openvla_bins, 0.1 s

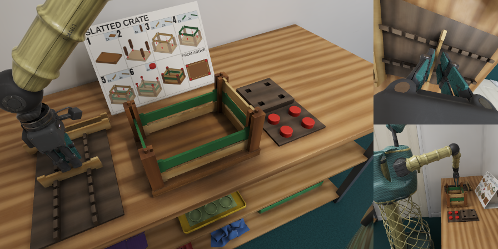R -312 96 629, 9 70 71, 38 64 -67, 16. Base. Camera 1361, -9 -70 -71

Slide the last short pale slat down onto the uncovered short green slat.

129 133 133 128 128 128 37 128 128 128
